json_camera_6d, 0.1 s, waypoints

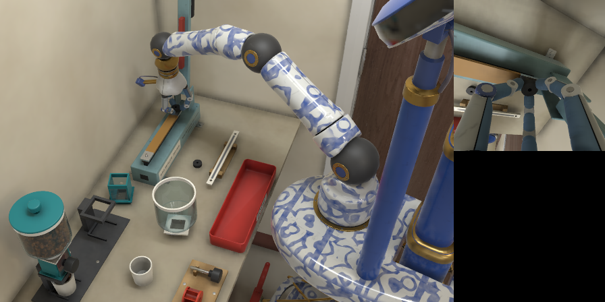R -159 -137 1742, 6 61 79, 49 -71 51, 22, tips 0 -19 146, 16 11 146, -16 9 146. Base. Camera 2022, -1 -71 -71
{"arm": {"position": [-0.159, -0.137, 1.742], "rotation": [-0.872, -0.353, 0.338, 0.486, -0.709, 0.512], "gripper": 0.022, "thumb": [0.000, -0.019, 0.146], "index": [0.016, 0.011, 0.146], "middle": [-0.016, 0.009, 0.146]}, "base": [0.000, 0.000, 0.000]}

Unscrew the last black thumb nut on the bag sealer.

{"arm": {"position": [-0.159, -0.138, 1.742], "rotation": [-0.984, 0.170, -0.058, -0.170, -0.772, 0.613], "gripper": 0.008, "thumb": [0.000, -0.005, 0.140], "index": [0.001, 0.000, 0.137], "middle": [0.001, 0.000, 0.136]}, "base": [0.000, 0.000, 0.000]}
